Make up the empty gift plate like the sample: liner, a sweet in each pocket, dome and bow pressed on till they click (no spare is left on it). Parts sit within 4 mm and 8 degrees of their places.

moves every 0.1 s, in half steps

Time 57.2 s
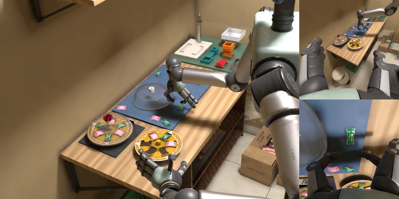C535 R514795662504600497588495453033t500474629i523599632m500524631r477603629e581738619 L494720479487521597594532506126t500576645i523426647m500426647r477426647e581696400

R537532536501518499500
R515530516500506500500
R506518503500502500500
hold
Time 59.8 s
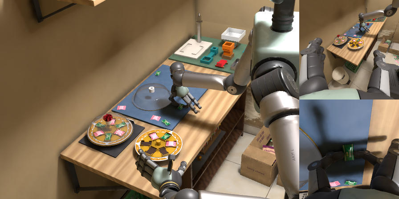C535 R517805665504600497586495448021t500478628i523600631m500517630r477600631e578739614 L494721479487521597595532506126t500576645i523426647m500426647r477426647e581696400

Ri500496503r500494505
Ri500495504r500495504
Ri500494504r500495504
R501498501m500496499
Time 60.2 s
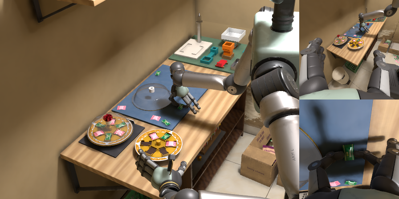C535 R517805665504600497586495448021t500479629i523593637m500518630r477593637e578739614 L494721479487521597595532506126t500576645i523426647m500426647r477426647e581696400

R501484501i500497502r500499501
R500466497500496500500
R488452478500480500500
R474450455499464501500t500502499r500503498
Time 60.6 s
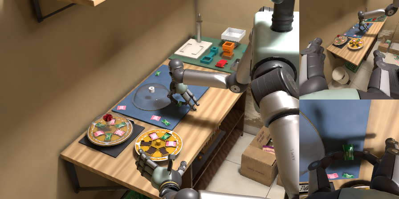C535 R515797662505600498590495457021t500479629i523591638m500517631r477593637e582739617 L494720479487521597595532506126t500576645i523426647m500426647r477426647e581696400

R465460437499450501500
R458474427500440500500
R454484422499438501500
R453488421499438501500
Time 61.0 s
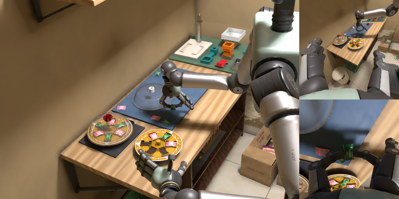C535 R506792648505600500600495495021t500479629i523591638m500517631r477595636e582739616 L494721479487521597595532506126t500576645i523426647m500426647r477426647e581696400

R454492422499438501500
R456496424499438501500
R454498419499436501500
R454498422499438501500
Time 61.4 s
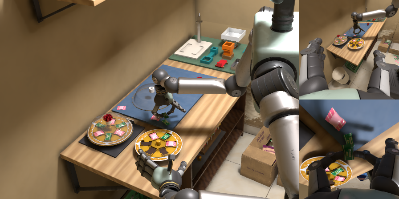C535 R494791628504600502588495547021t500479629i523591638m500517631r477595636e578740611 L494721479487521597595532506126t500576645i523426647m500426647r477426647e581696400

R454500422499440501500
R456500421500438500500
R456500421500438500500
R456500424499438501500
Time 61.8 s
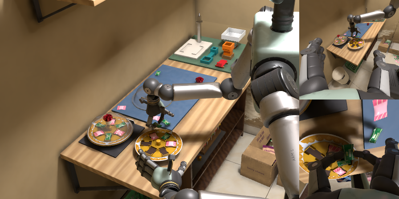C535 R484791611503600504557495582021t500479629i523591638m500517631r477595636e572738604 L494721479487521597595532506126t500576645i523426647m500426647r477426647e581696400

R456502424499438501500
R456504424500440500500
R460506428500448500500
R466508438500460500500
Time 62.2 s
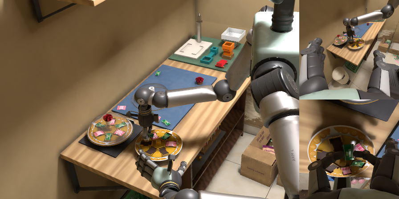C535 R474792594501600506518494598021t500479629i523591638m500517631r477595636e564736597 L494721479487521597595532506126t500576645i523426647m500426647r477426647e581696400

R476510457499476501500
R487510477499490501500
R496508490
R500502497
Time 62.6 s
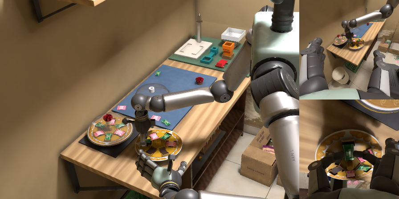C535 R471794589501600505510495599021t500479629i523591638m500517631r477595636e560734593 L494721479487521597595532506126t500576645i523426647m500426647r477426647e581696400

hold
hold
R503506503500502500500
R506514503500504500500
R506516503
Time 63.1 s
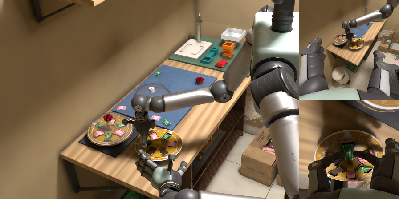C535 R471796589501600505512495599021t500479629i523591638m500517631r477595636e560734593 L494721479487521597595532506126t500576645i523426647m500426647r477426647e581696400

R503512503t500501499m500498499
R501506501m500499500r500501500
Rt500499500m500501500
hold
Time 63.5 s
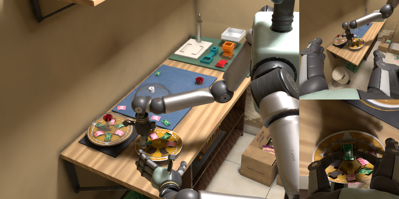C535 R471798589501600505512495599021t500478629i523591638m500517631r477595636e560734593 L494721479487521597595532506126t500576645i523426647m500426647r477426647e581696400

Rt500498500m500502500r500500501
Rt500496500i500505496m500505500r500504497
Ri500508494m500506500r500505496
Rt500498500i500509493r500505496
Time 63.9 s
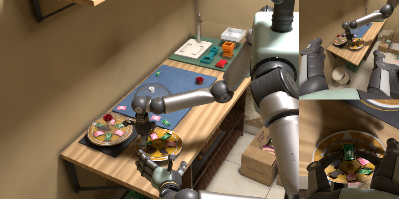C535 R471798589501600505512495599026t500476629i523593636m500520631r477597634e560734593 L494721479487521597595532506126t500576645i523426647m500426647r477426647e581696400

Ri500507495
Rr500504497
Ri500502498
hold
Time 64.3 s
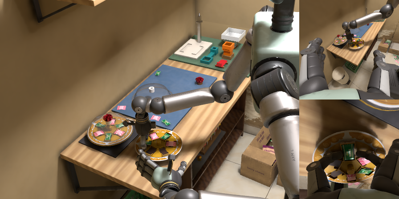C535 R471798589501600505512495599031t500475629i523602630m500524631r477601630e560734593 L494721479487521597595532506126t500576645i523426647m500426647r477426647e581696400

Rr500502498
hold
hold
R507484507
R512470519500506500500t500499500m500501500
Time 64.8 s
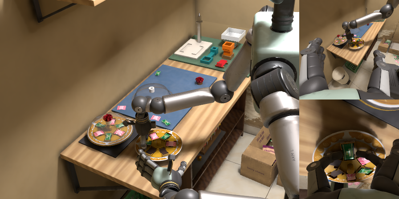C535 R471797590501600505512495599031t500475629i523602629m500524631r477601631e561734593 L494721479487521597595532506126t500576645i523426647m500426647r477426647e581696400

R528470548500522500500
R543478575500540500500
R554486595500552500500
R559494606500560500500
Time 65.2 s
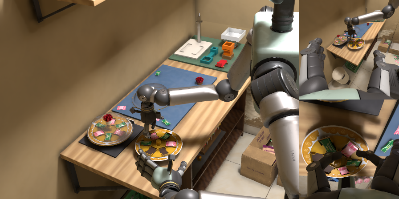C535 R479792604502600505538495592033t500474629i523602629m500525631r477601631e568737600 L494721479487521597595532506126t500576645i523426647m500426647r477426647e581696400

R561500608500562500500
R559506604500560500500
R554516592500554500500
R544524579501546499500
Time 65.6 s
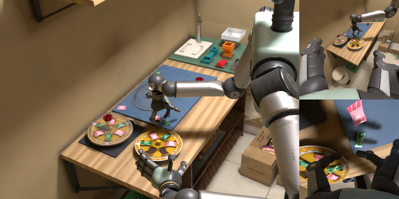C535 R492794627503600503575496566033t500474629i523602629m500525631r477601631e576740607 L494721479487521597595532506126t500576645i523426647m500426647r477426647e581696400

R527528549501526499500
R513526523501510499500
R505516506
hold
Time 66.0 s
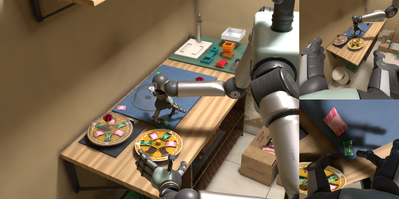C535 R496799633505600503583495556033t500474629i523602629m500525631r477601631e577740607 L494721479487521597595532506126t500576645i523426647m500426647r477426647e581696400

R503500500501500501500
hold
hold
hold
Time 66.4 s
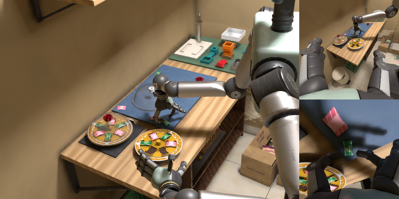C535 R496799633504600503583495556033t500474629i523602629m500525631r477601631e577740607 L494721479487521597595532506126t500576645i523426647m500426647r477426647e581696400

R501512501
R500524503
R501526501
R501520501
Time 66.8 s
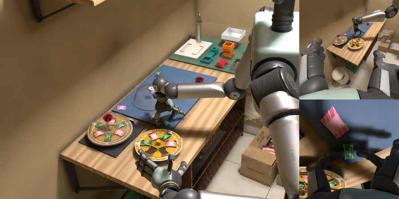C535 R495803634504600503583495556033t500474629i523602629m500525631r477601631e576740605 L494721479487521597595532506126t500576645i523426647m500426647r477426647e581696400

R504510502
hold
hold
Rt500502500m500498500r500502498
R501500501t500505500m500495500
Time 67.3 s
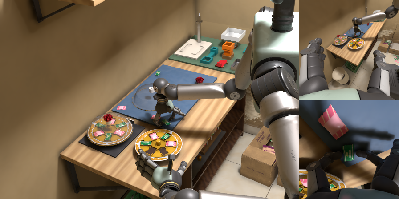C535 R496805634504600503583495556032t500474629i523602629m500524631r477601631e576740605 L494721479487521597595532506126t500576645i523426647m500426647r477426647e581696400

Rt500505500m500495500
Rt500504500m500495500r500502498
Rt500503500m500495500
Rm500497500
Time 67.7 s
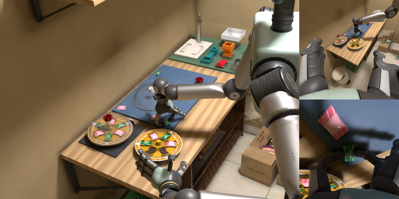C535 R496805634504600503583495556023t500479629i523602629m500519631r477600631e576740605 L494721479487521597595532506126t500576645i523426647m500426647r477426647e581696400

Rt500499499i500499501m500497498r500502498
Ri500496503r500499500
Rt500501499i500495504m500495498r500498502
Ri500495504m500497499r500498501
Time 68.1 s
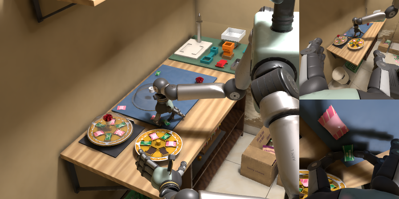C535 R496805634504600503583495556022t500478629i523598632m500517630r477597634e576740605 L494721479487521597595532506126t500576645i523426647m500426647r477426647e581696400

Ri500496503
Ri500496503m500498500
Rt500502499i500496503r500502499
R501496501
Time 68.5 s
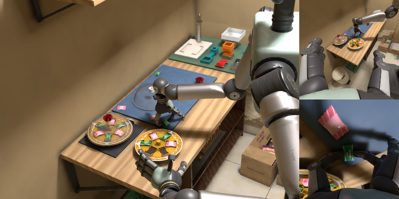C535 R496805634504600503583495556022t500478629i523594635m500517630r477593637e576740605 L494721479487521597595532506126t500576645i523426647m500426647r477426647e581696400

R503482500i500497503
R501464499499494501500
R502454493497474500500t500502500i500498502m500497499
R500454486497454500500i500499500r500499500
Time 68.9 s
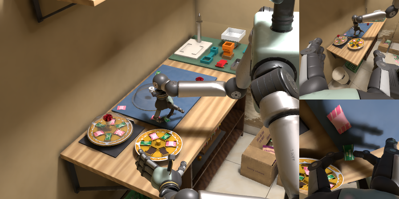C535 R496797632504600503575495567021t500479629i523592638m500517631r477596635e578740607 L494721479487521597595532506126t500576645i523426647m500426647r477426647e581696400

R501460475497442500500i500502499
R500470465497436500500i500501499r500498501
R498478460497434500500t500503499i500499500r500496503
R498482458497436500500i500499500e509506475
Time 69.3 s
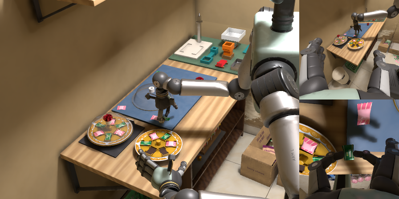C535 R495791624502600503535496594021t500479629i523591638m500517631r477592637e581741607 L494721479487521597595532506126t500576645i523426647m500426647r477426647e581696400

R498486455496434501500i500499501e509506472
R500490453496434501500e505504476
R498492455497434500500e503504477
R498494455497436500500
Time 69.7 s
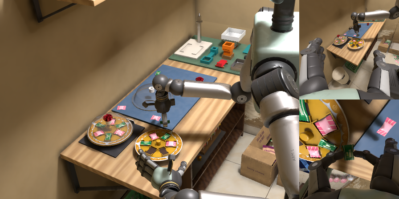C535 R494789614500600502485498599021t500479629i523591638m500517631r477591639e583742602 L494721479487521597595532506126t500576645i523426647m500426647r477426647e581696400

R500496453497436500500t500502499i500501499m500496499
R500498453499436501500
R498498455497436503500
R498498455497434503500i500499500m500496498
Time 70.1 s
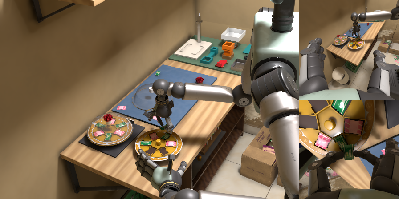C535 R494788605499600502445498584021t500479629i523592638m500517631r477590639e584743596 L494721479487521597595532506126t500576645i523426647m500426647r477426647e581696400

R498500455499434501500
R500500453499436501500
R499502452499436501500
R499502452499434501500
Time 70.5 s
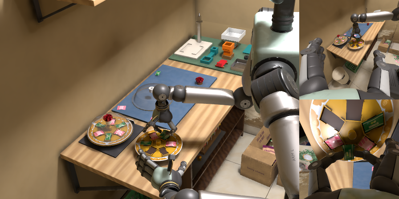C535 R493789593497600500409497542021t500479629i523590638m500517631r477590639e584743592 L494721479487521597595532506126t500576645i523426647m500426647r477426647e581696400

R500502456500434500500
R500502453499434501500
R498504455499436501500
R498508455500436503500
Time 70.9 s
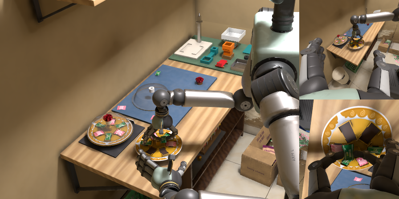C535 R492790582496600499400496492021t500479629i523590638m500517631r477590639e583743588 L494721479487521597595532506126t500576645i523426647m500426647r477426647e581696400

R498510458500440503500
R501514463500450503500
R501520472499466501500
R500524483500484500500
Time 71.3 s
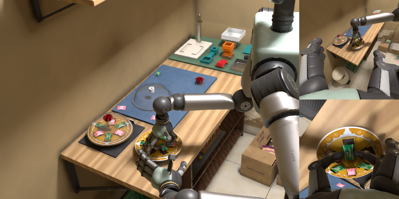C535 R491794574495600498408495461021t500479629i523590638m500517631r477590639e582742586 L494721479487521597595532506126t500576645i523426647m500426647r477426647e581696400

R502514493500494500500
R501504501
hold
hold
R503498500
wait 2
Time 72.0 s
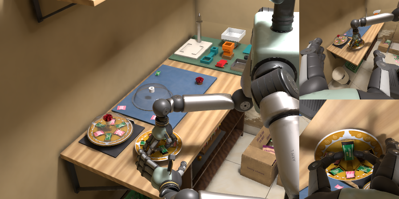C535 R491795574495600498409495460021t500479629i523590638m500517631r477590639e582742587 L494721479487521597595532506126t500576645i523426647m500426647r477426647e581696400

R503504500500502500500
R504510499
R504510499500502500500
R503508500t500501499m500497498
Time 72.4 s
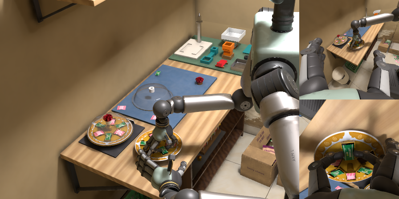C535 R492797573496600498408495461021t500479629i523590638m500517631r477590639e582742588 L494721479487521597595532506126t500576645i523426647m500426647r477426647e581696400

R501506501t500501500m500499500
Rt500499500m500501500
hold
Rm500502500
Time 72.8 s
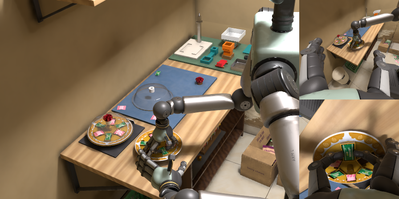C535 R491798573495600498408495461021t500478629i523590638m500518631r477590639e582742588 L494721479487521597595532506126t500576645i523426647m500426647r477426647e581696400

Rt500496500i500506496m500505500r500506496
Rt500496500i500508494m500506500r500509493
Rt500497500i500508494m500504499r500509493
Ri500506495r500506495
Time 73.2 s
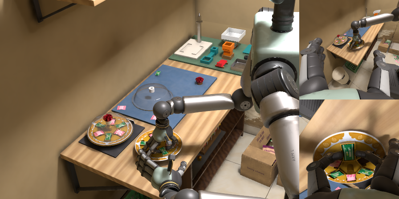C535 R491798573495600498408495461030t500475629i523597633m500523631r477598633e582742588 L494721479487521597595532506126t500576645i523426647m500426647r477426647e581696400

Ri500504497r500504497
Ri500503498r500502498
Ri500502498
Ri500501499r500501499
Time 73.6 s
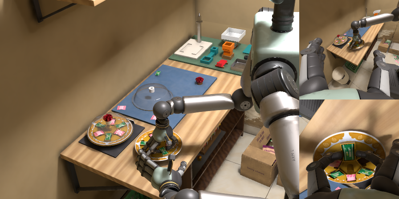C535 R491798573495600498408495461031t500474629i523602630m500523630r477600631e582742588 L494721479487521597595532506126t500576645i523426647m500426647r477426647e581696400

Rr500504497
hold
R501496501r500502498
R500482506
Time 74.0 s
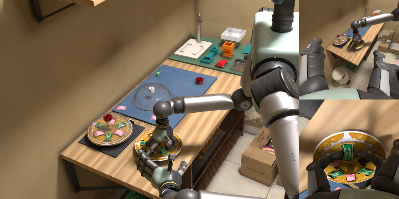C535 R491798573496600498408495461031t500474629i523602629m500523630r477603629e582742588 L494721479487521597595532506126t500576645i523426647m500426647r477426647e581696400

R495470515500498500500t500499500m500502500
R483470543500490500500t500496500m500505500
R471478574500478500500
R462486597500470500500m500503500
